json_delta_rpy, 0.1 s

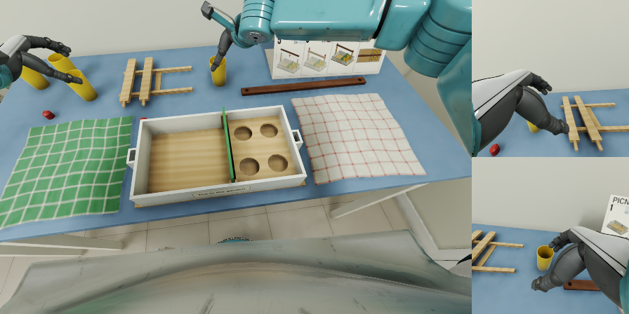R 659 4 155, 15 51 -85, 96 -29 0, 80, tips 15 -1 124, 21 94 125, 4 94 125. L 617 389 179, 46 -50 -73, -88 -39 -29, 80, tips 15 1 125, 21 -94 126, 4 -94 125. Base. Camera 146 -5 489, 47 -4 -88, -8 -100 0

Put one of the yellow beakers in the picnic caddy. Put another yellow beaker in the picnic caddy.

{"right": {"position": {"x": 8.8, "y": -0.1, "z": -2.7}, "rotation": {"roll": 0.5, "pitch": -0.4, "yaw": -1.5}}, "left": {"position": {"x": 8.3, "y": 9.8, "z": -4.9}, "rotation": {"roll": -0.7, "pitch": 1.6, "yaw": 3.4}}}
